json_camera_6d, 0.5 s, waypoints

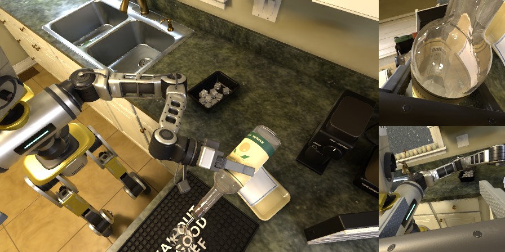R -387 139 400, 46 -68 57, 88 40 -24, 110. L 133 107 559, 94 31 12, -14 5 99, 75. Camera 770, -6 -55 -83
{"right": {"position": [-0.387, 0.139, 0.400], "rotation": [0.064, -0.615, -0.786, 0.884, 0.400, -0.242], "gripper": 0.110}, "left": {"position": [0.133, 0.107, 0.559], "rotation": [-0.298, 0.950, -0.095, -0.141, 0.054, 0.989], "gripper": 0.075}}

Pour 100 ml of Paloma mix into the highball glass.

{"right": {"position": [-0.388, 0.139, 0.400], "rotation": [0.063, -0.615, -0.786, 0.884, 0.401, -0.242], "gripper": 0.110}, "left": {"position": [0.107, 0.092, 0.498], "rotation": [-0.149, 0.975, 0.164, 0.048, -0.158, 0.986], "gripper": 0.064}}
